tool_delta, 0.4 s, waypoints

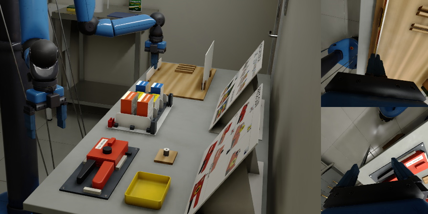R -295 557 1157, 0 100 -1, 65 0 76, 94. L 8 627 2061, 0 100 0, 97 0 -23, 2. Base. Camera 683, 2 38 93, 100 -6 0

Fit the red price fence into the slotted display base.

R500500500 L441500461500500500498 B500500500
